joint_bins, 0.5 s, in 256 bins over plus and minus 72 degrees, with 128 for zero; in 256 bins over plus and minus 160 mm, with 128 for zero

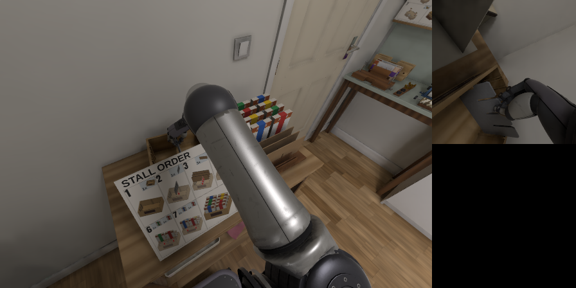R joints 119 -6 -22 73 77 -66 -141, 595 -127 135, 24 5 -97, 8 99 7, 0, tips 13 33 104, 20 45 106, 5 45 105, -8 35 48. Torso joints 818. Base. Head -29 49. Camera 120 -39 649, 58 -32 -75, -48 -88 0

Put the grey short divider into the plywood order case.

124 127 126 126 131 128 126 0 128 128 128 128 128 128 128 128 128 128 128 128 129 128 128 128 128 128
